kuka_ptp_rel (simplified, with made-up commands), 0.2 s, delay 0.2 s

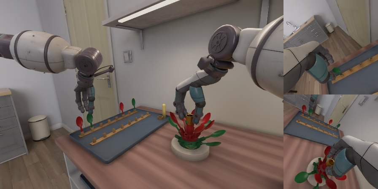R joints 99 27 -65 89 81 -68 -16, 784 52 130, 1 0 -100, 33 94 0, 34, tips 21 31 153, 33 85 155, 9 86 154. L joints 139 68 -121 116 67 -105 137, 617 485 123, -1 1 -100, 5 -100 -2, 33, tips 21 -31 153, 34 -85 155, 9 -85 155. Torso joints 414. Base. Camera 348 -147 323, 70 68 -23, 68 -73 -7

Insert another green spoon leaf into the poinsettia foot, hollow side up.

R: PTP_REL {A1 -0.03, A2 -0.01, A3 -0.01, A4 -0.06, A5 0.02, A6 0.02, A7 -0.06}
R: GRIP(19.4)
R: SET_thumb({thumb_x 0.2, thumb_y 1.1, thumb_z -0.9})
R: SET_index({index_x 0.0, index_y -2.8, index_z -0.4})
R: SET_middle({middle_x 0.0, middle_y -2.5, middle_z -0.4})
L: PTP_REL {A1 -1.24, A2 -0.37, A3 -0.29, A4 -0.76, A5 -0.48, A6 1.12, A7 0.17}
L: GRIP(18.2)
L: SET_thumb({thumb_x 0.1, thumb_y -1.3, thumb_z 0.0})
L: SET_index({index_x 0.0, index_y 3.5, index_z 0.0})
L: SET_middle({middle_x 0.0, middle_y 4.1, middle_z -1.0})
